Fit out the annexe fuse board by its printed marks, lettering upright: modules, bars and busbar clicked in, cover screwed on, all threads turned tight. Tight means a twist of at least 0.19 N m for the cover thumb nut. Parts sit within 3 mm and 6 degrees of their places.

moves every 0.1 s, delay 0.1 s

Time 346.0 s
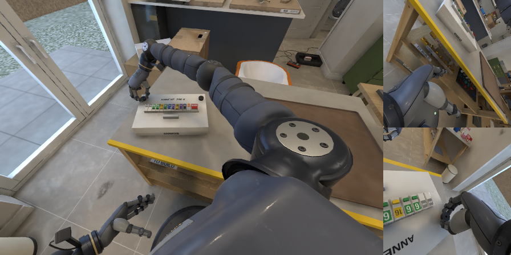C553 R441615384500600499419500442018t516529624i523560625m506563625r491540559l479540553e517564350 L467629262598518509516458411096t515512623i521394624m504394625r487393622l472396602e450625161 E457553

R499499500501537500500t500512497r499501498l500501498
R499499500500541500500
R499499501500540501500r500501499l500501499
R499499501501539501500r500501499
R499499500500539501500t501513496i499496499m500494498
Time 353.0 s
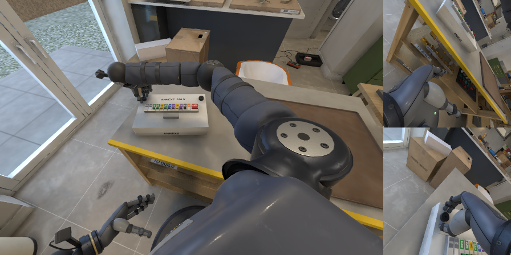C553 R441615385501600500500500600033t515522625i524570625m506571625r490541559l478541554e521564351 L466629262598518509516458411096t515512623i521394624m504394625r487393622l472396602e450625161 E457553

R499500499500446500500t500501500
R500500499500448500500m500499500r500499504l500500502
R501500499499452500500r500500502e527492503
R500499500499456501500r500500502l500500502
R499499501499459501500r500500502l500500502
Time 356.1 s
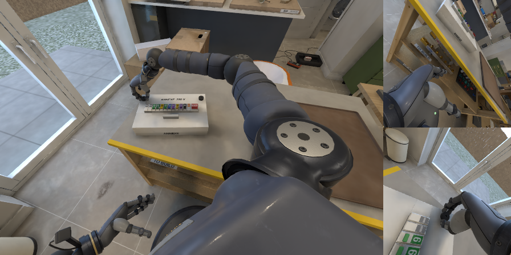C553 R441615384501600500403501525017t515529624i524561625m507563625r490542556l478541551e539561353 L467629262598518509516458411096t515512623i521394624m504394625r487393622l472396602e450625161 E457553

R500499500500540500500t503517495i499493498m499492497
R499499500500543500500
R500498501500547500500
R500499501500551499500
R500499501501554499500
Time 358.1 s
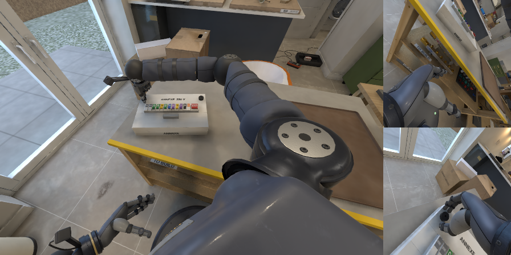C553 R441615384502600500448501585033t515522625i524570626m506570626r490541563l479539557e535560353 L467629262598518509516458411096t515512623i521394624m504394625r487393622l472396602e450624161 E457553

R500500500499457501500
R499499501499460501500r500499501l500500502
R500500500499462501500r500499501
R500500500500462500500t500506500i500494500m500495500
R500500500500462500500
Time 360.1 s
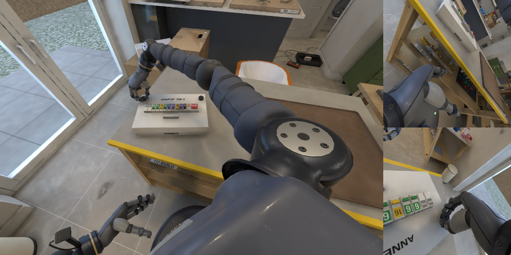C553 R441615384501600500420500440016t517529625i524560625m506562625r491540559l479539554e516563350 L467629262598518509516458411096t515512623i521394624m504394625r487393622l472396602e450625161 E457553

R499500500501540501500
R499500500500541501500
R499500500500541501500r500501499l500501499
R499500501500540501500
R499500501500538501500
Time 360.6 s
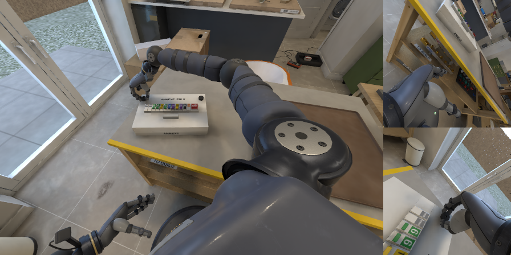C553 R440615384501600501400501506016t515529624i524560625m506562625r490541557l479540552e536564353 L467629262598518509516458411096t515512623i521394624m504394625r487393622l472396602e450625161 E457553

R499499501500538501500i499493498r500502499l500501500
R500499501500540500500
R500499501500542500500
R500500501500546500500t503518494i498492497m499490496
R500500501501550500500
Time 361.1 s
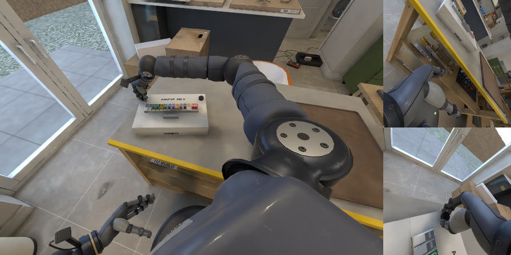C553 R440615384501600500437501577016t515530624i524560625m506563625r490543556l478542551e535562353 L467629262598518509516458411096t515512623i521394624m504394625r487393622l472396602e450625161 E457553

R500499501501553500500e460503495
R501499501500555500500
R501499501500555500500e449501489
R501499501500555499500
R501499500500546499500t502511497i499495498m500495498
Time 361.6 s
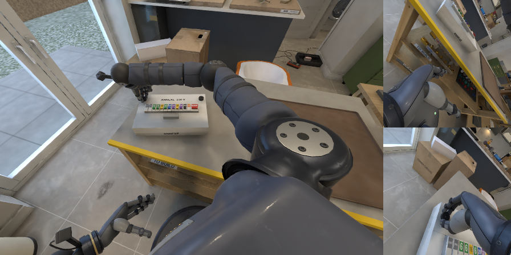C553 R440615385500600500531500595016t515530624i524560625m506562625r490543556l478542551e510564348 L467629262598518509516458411096t515512623i521394624m504394625r487393622l472396602e450625161 E457553

R501499499500524499500t500502500i500499500m500499500
Rt500499500i500501500m500501500
R501499499500499500500t500498500i500502500m500502500
R501499499500490500500t500497500i500504500m500503500
R500500500500470500500t500495500i500508500m500506500r500499501l500499501
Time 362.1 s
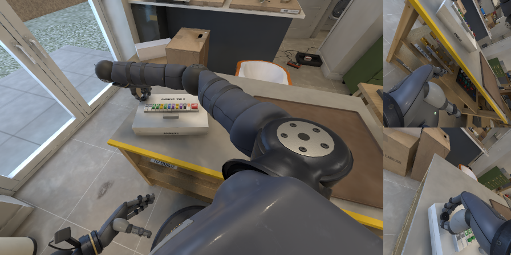C553 R441615384500600500557499582021t515527625i524563625m506564626r490543556l478542551e506565346 L467629262598518509516458411096t515512623i521394624m504394625r487393622l472396602e450625161 E457553

R500500501499453500500i500508500r500499502l500500503e546496516
R501501500499447499500t500498500i500505500r500498506l501498505
R500500499500446500500r500499504l501499503
R499501498499446500500m501501500r500498506l501498504e544494508
R500500499499448500500r500499505
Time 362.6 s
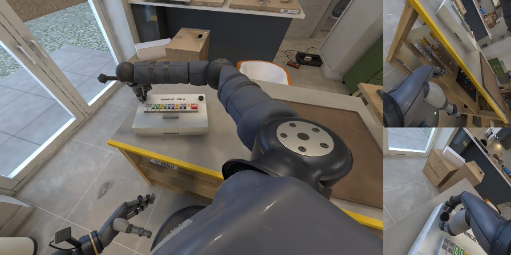C553 R440615384501600500472500596032t515523625i524571626m506570626r490541561l478540556e530562353 L467629262598518509516458411096t515512623i521394624m504394625r487393622l472396602e450625161 E457553

R500500500500452500500l501499503
R500500500500455501500l500500502e520494501
R500500500499458501500r500500501
R500499500499461500500
R500500500499462500500t500505500i500495500m500495500
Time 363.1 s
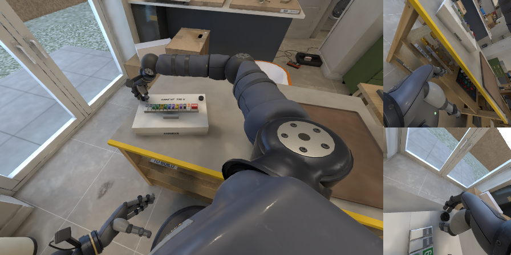C553 R440615384501600500409501541032t515523625i524571626m507571626r490540566l479539559e539561353 L467629262598518509516458411096t515512623i521394624m504394625r487393622l472396602e450625161 E457553

R499499500499461501500t500506500m500494500
R500500500500460500500i500494500m500494500
R500500499500459500500t499500500i500494500m500494500
R500500500500458500500t499500500i500494500m500494500
R500501500500459500500i500494500m500494500
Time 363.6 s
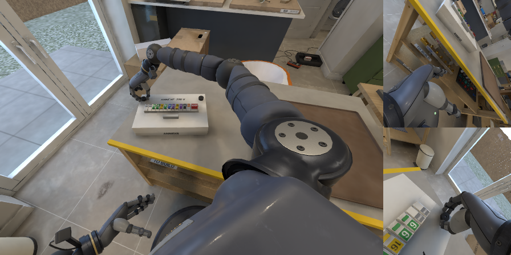C553 R440615384501600500403501476021t516527625i524564626m507563626r490540566l478539559e530565352 L467629262598518509516458411096t515512623i521394624m504394625r487393622l472396602e450625161 E457553

R500501499500472500500t500504499i500498499m500498499
R500500499500488499500t501511497i499496498m500497498r500500499l500500499
Rt502519495i498494498m499496497r500500497l501500497
Rt502520494i498492497m499493497
Rr500500497l501501497
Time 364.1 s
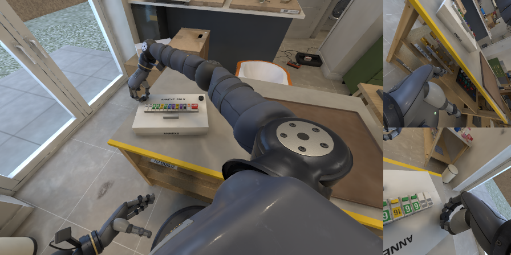C553 R440615384500600500421500438018t515527624i524561625m506560625r490540565l479539558e514564349 L467629262598518509516458411096t515512623i521394624m504394625r487393622l472396602e450625161 E457553

Ri499491497r500500497l501501497
Rr500500497
Rr500500497l500500498
R500499499500501500500
R500500500500515500500r500501497l500500498
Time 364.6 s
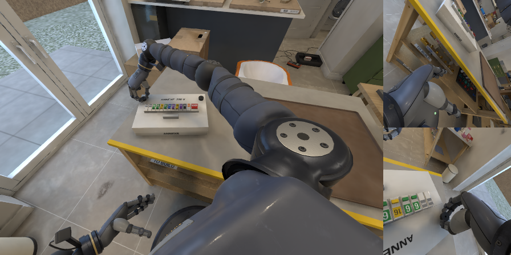C553 R440615384501600500421501439017t515528624i524561625m506560625r491540559l479540553e515564349 L467629262598518509516458411096t515512623i521394624m504394625r487393622l472396602e450625161 E457553

R500500500500531500500e545502508
R501499499501539501500
R501499499500540501500i498491497r499501499l500501499
R500499500500540501500
R500499500500539501500
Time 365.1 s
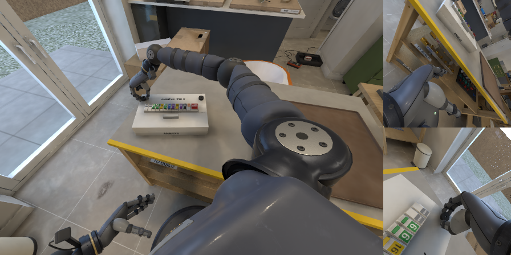C553 R440615384501600500400501494017t514528624i524561625m506560625r490541557l479540552e533564352 L467629262598518509516458411096t515512623i521394624m504394625r487393622l472396602e450625161 E457553

R500499499500538501500m500492497r500501499l500501499
R500499500501538500500
R500499500501539500500
R500499500500542500500
R500499500500544500500
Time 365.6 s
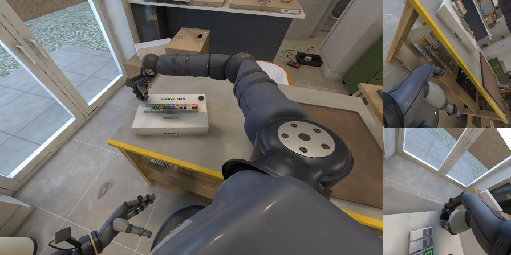C553 R441615384500600499427500569017t514529624i524561625m506561626r490542556l478542551e538560353 L467629262598518509516458411096t515512623i521394624m504394625r487393622l472396602e450625161 E457553

R500499500501548500500
R500499500501553499500t505517495i498490497m500491496r500501500e462502496
R500499500500555499500
R500499500500555499500
R500498500500555499500e448503485
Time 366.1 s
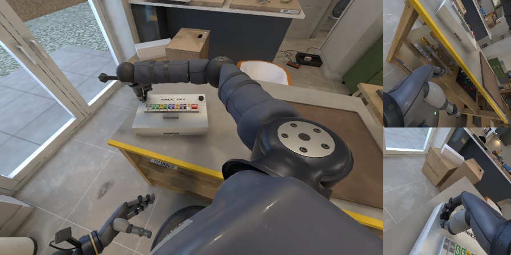C553 R441615384499600499506501600017t515529624i524561626m506560625r490543556l478542551e523562352 L467629262598518509516458411096t515512623i521394624m504394625r487393622l472396602e450625161 E457553

R500498499501551499500t502513497i498492498m500494498
R500498499501531499500t501505499i499497499m500498499
Rt500499500i500501500m500501500
R501499500500500500500t500498500i500502500m500502500
R500499500500494500500t500497500i500503500m500503500
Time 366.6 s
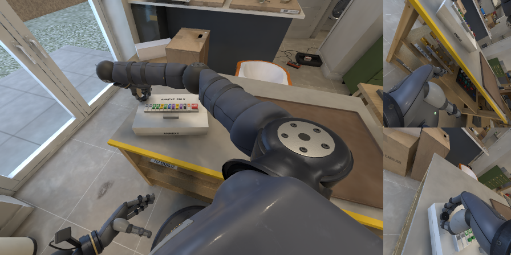C553 R441615384500600500559500581021t515527624i524563626m506563626r490543556l478542551e505564346 L467629262598518509516458411096t515512623i521394624m504394625r487393622l472396602e450625161 E457553

R500499500500476499500t500496500i500504500m500504500e522495510
R500500500500457499500t500495500i500507499m500508499r500498503l500499503
R501500500499449500500t500498500m500508499r500497504
R500500500499447500500i500503500m500504500r500498506l501498506
R499500500500446500500l500499503e545494508
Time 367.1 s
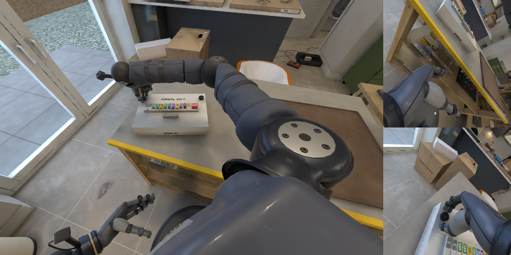C553 R440615384500600500488500599034t515523624i524571625m506572625r490540560l478540554e524562352 L466628262598518509516458411096t515512623i521394624m504394625r487393622l472396602e450625161 E457553

R500500499500447500500m500499500
R500499499500451500500r500500502l500500502
R500500500499455501500r500500502e523494501
R500500501499458501500r500500502
R500500501500461501500r500500502l501500502
